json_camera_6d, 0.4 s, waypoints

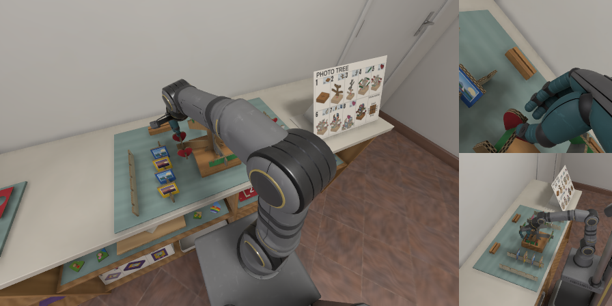R -188 -77 600, -2 66 75, -51 -65 56, 17, tips 13 25 105, 18 54 105, 3 55 106. Base. Head -23 51. Camera 577, 0 -63 -78
{"arm": {"position": [-0.188, -0.077, 0.600], "rotation": [-0.859, 0.376, -0.347, -0.511, -0.652, 0.560], "gripper": 0.017, "thumb": [0.013, 0.025, 0.105], "index": [0.018, 0.054, 0.105], "middle": [0.003, 0.055, 0.106]}, "base": [0.000, 0.000, 0.000], "head": [-0.405, 0.888]}

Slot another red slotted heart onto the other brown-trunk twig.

{"arm": {"position": [-0.169, -0.146, 0.590], "rotation": [-0.867, 0.344, -0.360, -0.496, -0.659, 0.566], "gripper": 0.017, "thumb": [0.012, 0.025, 0.105], "index": [0.017, 0.054, 0.105], "middle": [0.003, 0.055, 0.105]}, "base": [0.000, 0.000, 0.000], "head": [-0.403, 0.887]}
